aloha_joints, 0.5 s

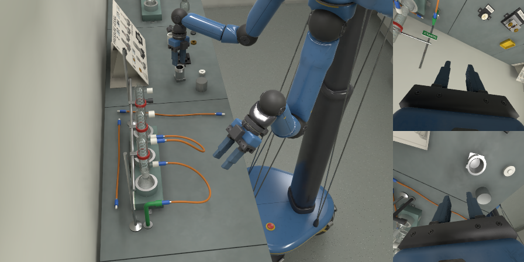R joints 26 15 86 10 -103 -151, 494 -381 958, 5 16 -99, -80 -59 -13, 38. L joints 47 13 134 18 -104 -14, 445 510 1232, 65 26 -71, -37 93 0, 38. Torso joints 828. Base. Camera 643 1377 2213, -10 -71 -70, -99 12 1
[0.822, 0.220, 2.335, 0.316, -1.811, -0.247, 0.41, 0.462, 0.270, 1.496, 0.169, -1.793, -2.637, 0.41, 0.828, 0.000, 0.000, 0.000]

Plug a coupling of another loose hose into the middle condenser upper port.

[0.837, 0.227, 2.333, 0.321, -1.817, -0.252, 0.41, 0.263, 0.224, 1.376, 0.209, -1.806, -2.637, 0.41, 0.828, 0.000, 0.000, 0.000]
